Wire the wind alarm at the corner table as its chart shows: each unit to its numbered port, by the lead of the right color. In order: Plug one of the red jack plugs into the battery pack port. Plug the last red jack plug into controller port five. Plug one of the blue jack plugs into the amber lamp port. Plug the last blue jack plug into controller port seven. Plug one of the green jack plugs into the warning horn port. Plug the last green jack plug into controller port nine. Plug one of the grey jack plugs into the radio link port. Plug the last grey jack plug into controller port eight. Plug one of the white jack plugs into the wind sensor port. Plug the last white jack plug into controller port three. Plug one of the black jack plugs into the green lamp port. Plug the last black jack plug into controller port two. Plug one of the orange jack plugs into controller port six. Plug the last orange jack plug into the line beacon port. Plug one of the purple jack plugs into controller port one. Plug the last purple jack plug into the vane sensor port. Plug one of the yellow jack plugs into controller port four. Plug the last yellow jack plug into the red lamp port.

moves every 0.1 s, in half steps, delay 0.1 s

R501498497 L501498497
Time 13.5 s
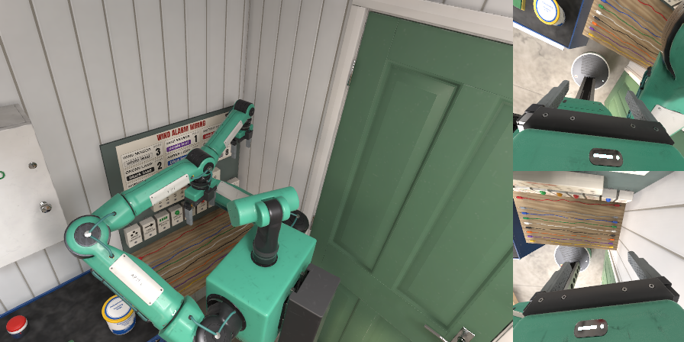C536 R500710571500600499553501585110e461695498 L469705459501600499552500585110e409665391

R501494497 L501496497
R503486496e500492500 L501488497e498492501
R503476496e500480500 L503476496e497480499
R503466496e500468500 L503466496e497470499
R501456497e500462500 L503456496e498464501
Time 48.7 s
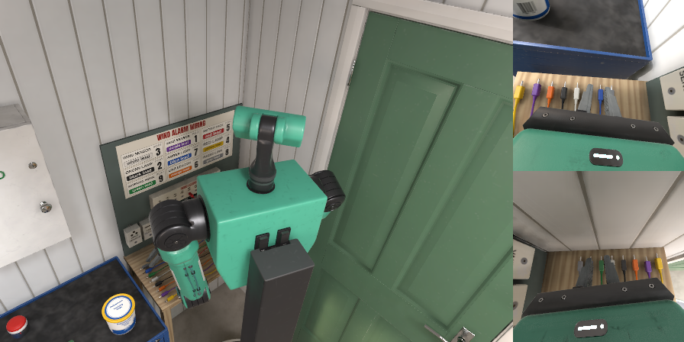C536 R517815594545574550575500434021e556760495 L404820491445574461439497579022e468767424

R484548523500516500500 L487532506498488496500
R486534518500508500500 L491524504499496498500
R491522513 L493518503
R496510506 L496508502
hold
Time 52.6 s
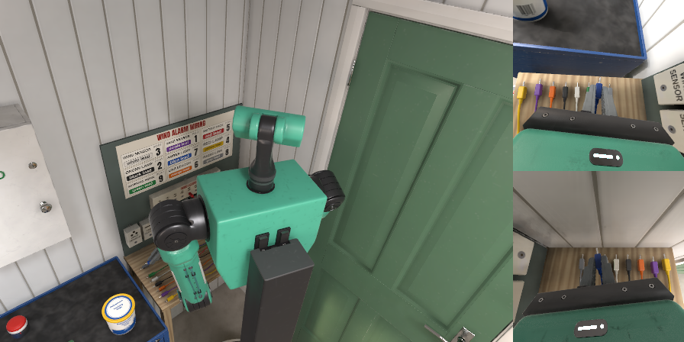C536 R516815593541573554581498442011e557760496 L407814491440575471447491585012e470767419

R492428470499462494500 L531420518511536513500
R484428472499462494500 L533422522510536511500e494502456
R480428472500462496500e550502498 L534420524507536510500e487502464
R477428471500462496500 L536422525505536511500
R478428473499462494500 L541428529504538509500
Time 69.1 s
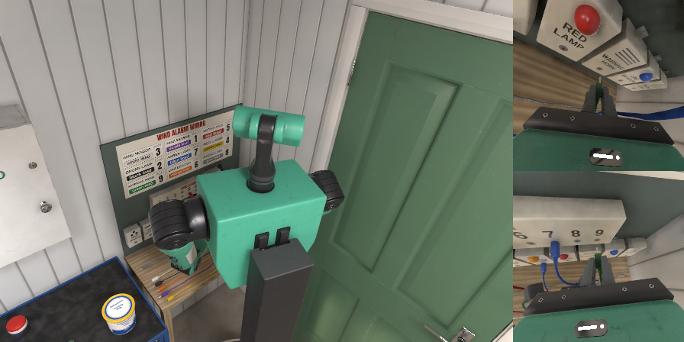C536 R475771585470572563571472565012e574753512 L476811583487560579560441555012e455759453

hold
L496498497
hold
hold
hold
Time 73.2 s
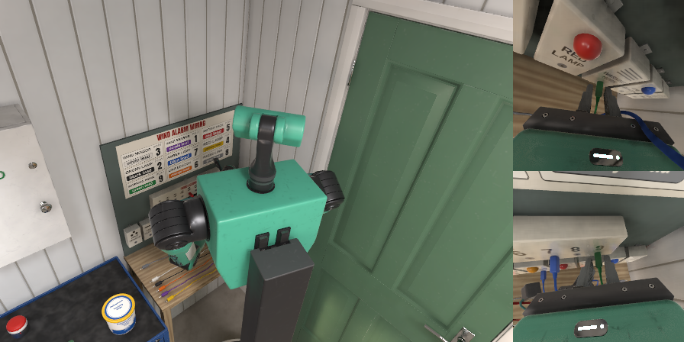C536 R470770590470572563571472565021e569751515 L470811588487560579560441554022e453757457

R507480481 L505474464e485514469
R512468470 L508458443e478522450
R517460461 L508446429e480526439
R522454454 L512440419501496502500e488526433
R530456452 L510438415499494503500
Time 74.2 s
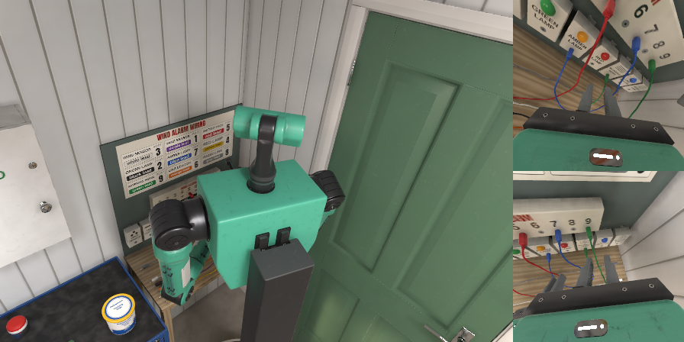C536 R488759572474571565577474558021e582755508 L469787551470561574553446566022e452767427

R566536495499532507500 L440464407494468512500e513506445
R559548512499532507500 L432474408494468510500e508504447
R550556525499530507500 L425484412493466508500e503502450
R540560532501530506500 L417492415491466504500e498500454
R533558531500530504500 L419498423491468504500e497500461
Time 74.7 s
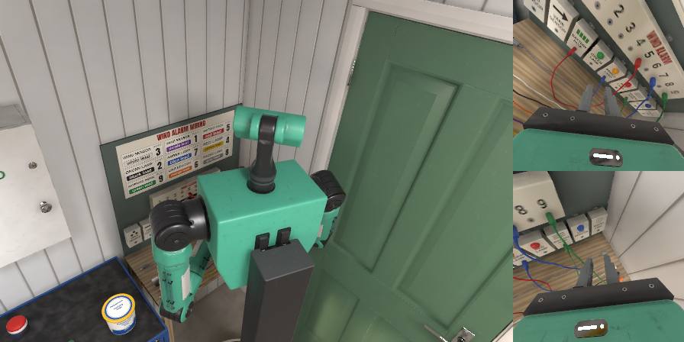C536 R504770575489571570592481534021e590759497 L452779528447561558536455581022e454769412

R518536518499520503500 L447500450495480503500
R504510505 L479500479
hold
R501498497 L499500498500498500500
hold
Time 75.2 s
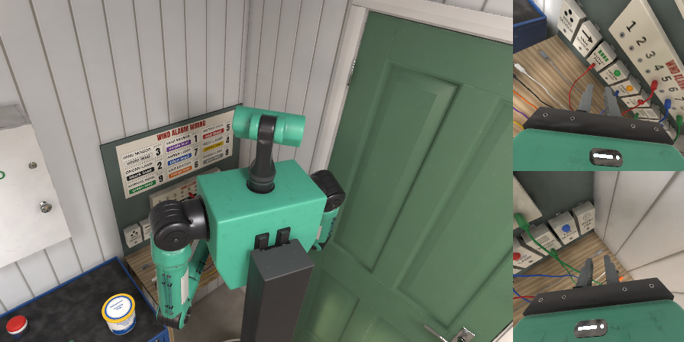C536 R507777578495571571596483523021e588761494 L443780519440563550527458586022e453769405

Re485510483 L499498498
Re467522458
R496498495e453526443
Re447522441
R498498496501500502500e443520441
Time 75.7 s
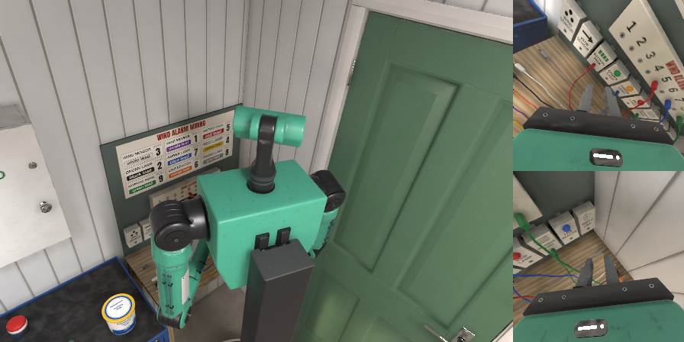C536 R507777578495571570596483524021e582764487 L443779519440563549527458587022e453769406

Re457514456
R501498497502500499500
L502498499
hold
hold
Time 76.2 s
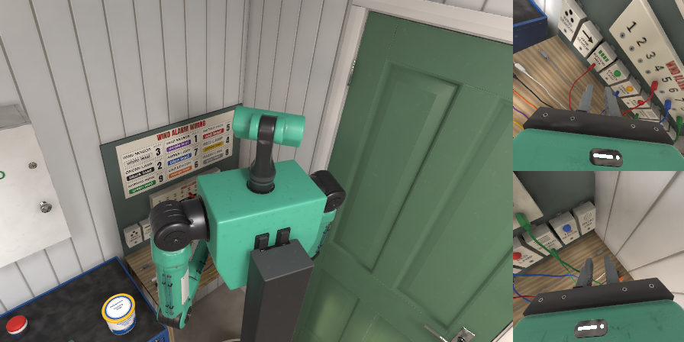C536 R507777578495570571596483524021e574767478 L443780519440563549527458587022e453769406

hold
R505526515500512504508 L462500467496488500508
R511556532499524507500 L428502437489476501500e488498475
R514570538499530507500 L412504422486472498500e485498469
R512568534499530507500 L415510423485470496500e489496472
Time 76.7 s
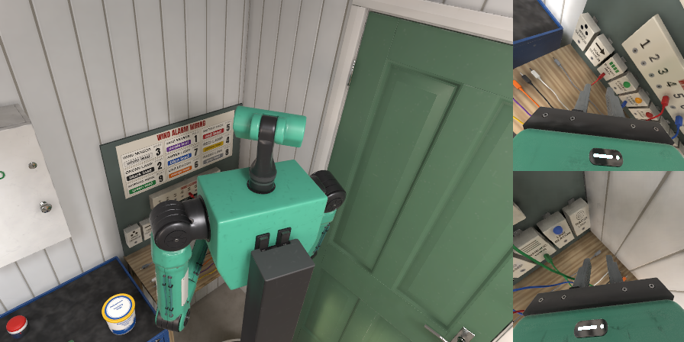C536 R509785583501571571598486513029e571767478 L434780511435565539517462591030e452769403

R511566532499532507500 L422532431485470496500e493498481
R511566532499532507500 L430556447483472497500e494500492
R512568534499530507500 L439578461482472495500e500502509
R510568535502530508500 L445588473482472495500e502502523
R506568535502532508500 L449594478480474494500e501502535
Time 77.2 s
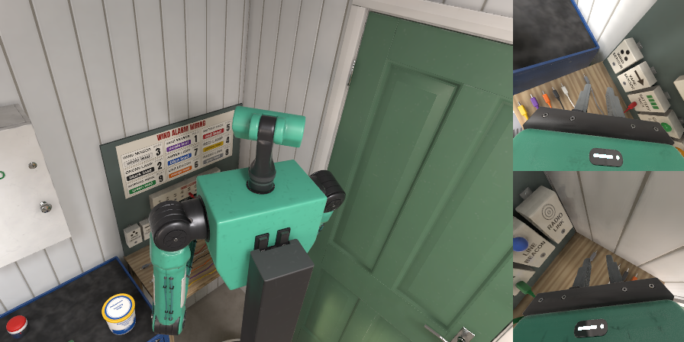C536 R511804593516572567599493485029e561766480 L414794497431572511491476597030e450768399

R499564534499532507500 L451592481480476494500e498502543
R491558531499530507500 L454590491480476494500e495502558
R487554528499528507500 L454588502481476493500e490500571
R485544525500522504500 L458576514484482494500
R488534521500514504500 L465562519489486496500
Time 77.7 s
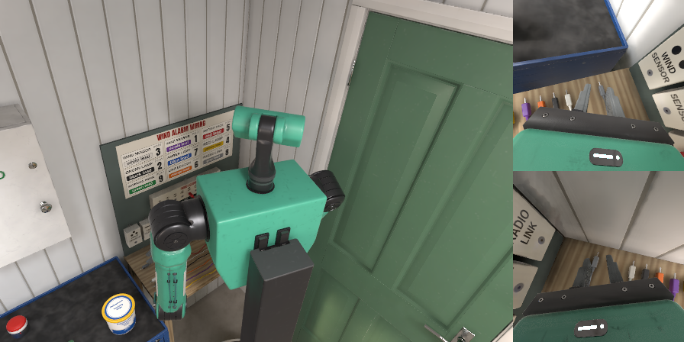C536 R509821602529574561591499459029e547760492 L401819495435574482468495595030e449769411

R492526515 L476546518495492498500
R494518510501502502500 L483530515497498499500
R497508504 L492514506
R500500500500500500500
hold
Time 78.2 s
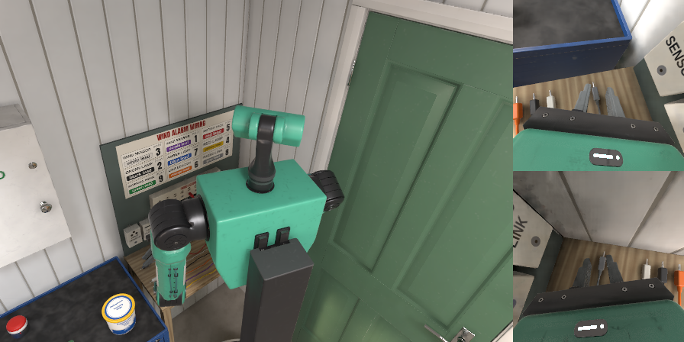C536 R507826605530574560589500454029e541755500 L396828499437574476464500593030e447767423

L500498500
hold
hold
L502498499
hold
L502498499
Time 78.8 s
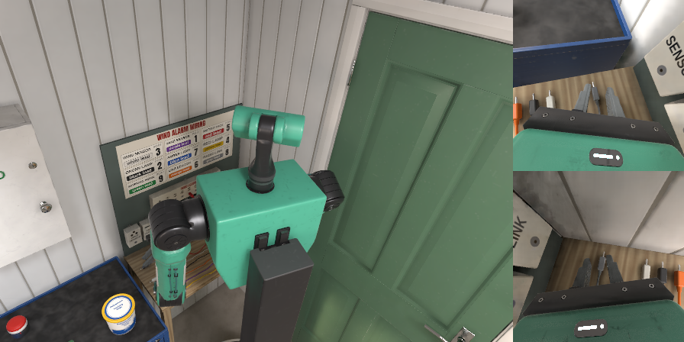C536 R507826605530574559589500454029e541755500 L396828499437574476464500593030e447767423

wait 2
R504510498 L504510498
R504524500 L504522498500498500500
R506530499 L503528496
R504526498 L502526499
R503516496 L502518499
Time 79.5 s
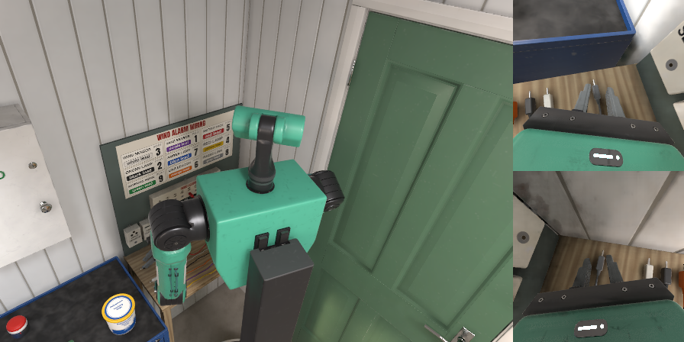C536 R508831606530574560589500455029e540753502 L396832499437574475463500593030e447767425

R501504497 L501506497
L503500496
R501498497
hold
hold
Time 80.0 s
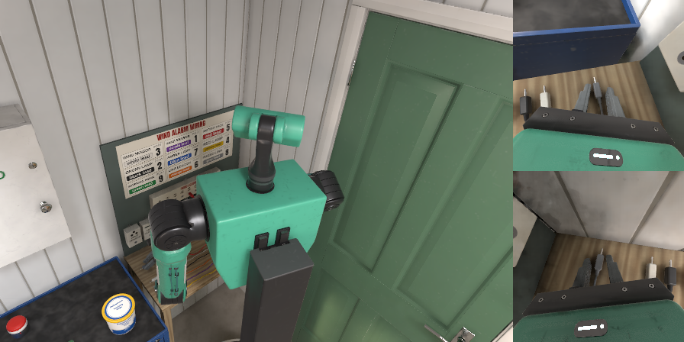C536 R508833605530575559589500455029e540752503 L396835499438574475463500593030e447767425

hold
R502498499500500500470 L499498498502500499470
hold
L501498497500500500500
hold
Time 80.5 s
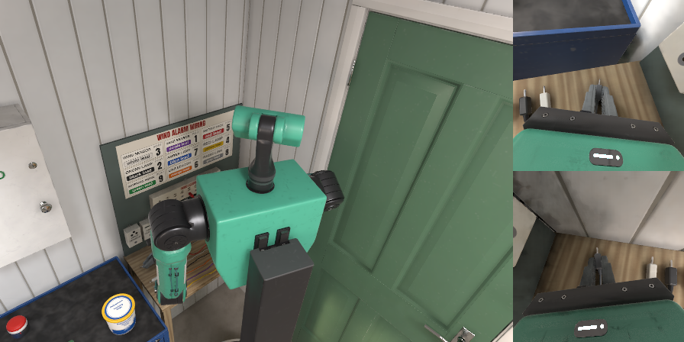C536 R508833605530575559589500455012e540752503 L396835499438575476463500593012e447767425

hold
hold
hold
hold
L501498497
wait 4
R501494497 L501496497
R502482495 L505484496
R506466488 L508470494
R517456474 L519458484
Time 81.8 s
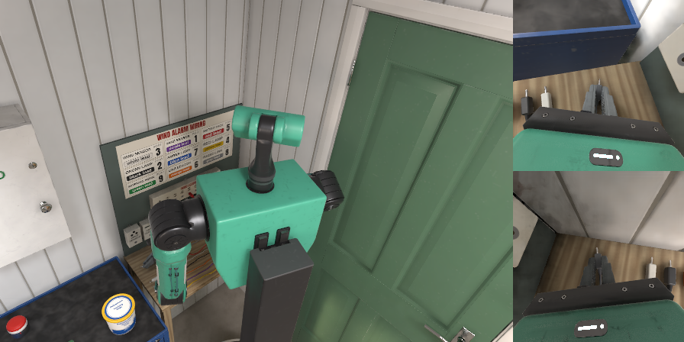C536 R508832605530575559589500455012e540753502 L396834499438574476463500593012e448767424

R529454459 L533454471
R546464443 L548464453e521506450
R558478430 L558478441e525504441
R562488426 L562486435e532502438
R562490426 L565488436e537500438
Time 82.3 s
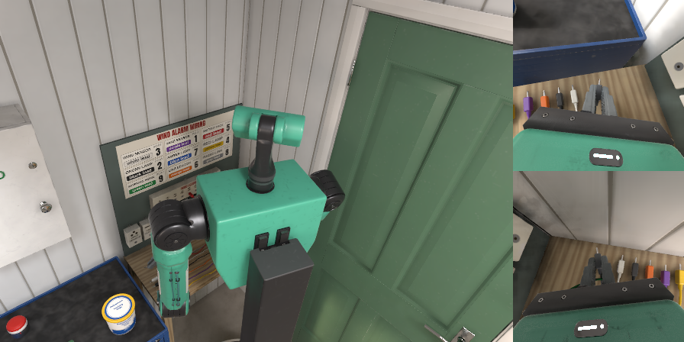C536 R517823594530575559589500455012e551763484 L406825490438575476464500593012e453769412

R558490428 L561490438e534498442
R555488434 L557486444e531496445
R538482451500496496500 L551462458501502502500e526494452
R517474470501490493500 L543436479504508503500e517494461
R498466483502482490500 L534416506507514505500e506496475
